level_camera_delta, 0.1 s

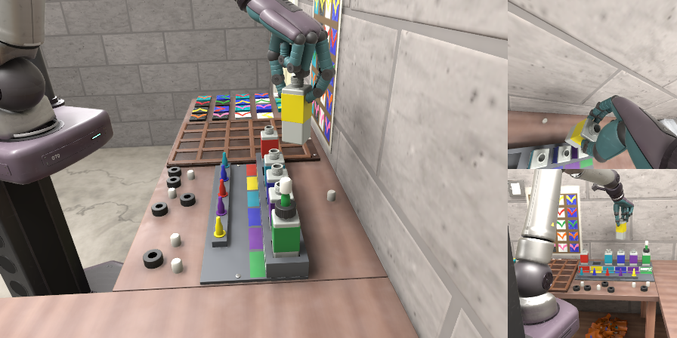R 62 142 513, 0 100 0, 88 -1 -47, 31, tips 15 22 124, 23 68 125, 6 68 125, -10 42 56, -22 41 52. Base. Camera 370, -2 47 88, 100 4 0

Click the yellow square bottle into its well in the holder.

R481506561501480501485t502521495i499490497m500491497r500500500l500500500
